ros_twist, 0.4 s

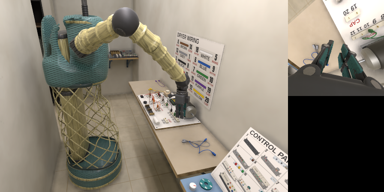R 716 -441 975, 7 -4 -100, 53 85 1, 26. Base. Camera 442 -1426 1589, 3 89 -45, 100 -2 3

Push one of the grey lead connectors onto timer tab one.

twist: {linear: {x: 0.098, y: -0.236, z: -0.064}, angular: {x: 0.02, y: 0.05, z: 0.61}}
gripper: {position: 0.026}
cmd_vel: {linear: {x: 0.000, y: 0.000}, angular: {z: 0.000}}
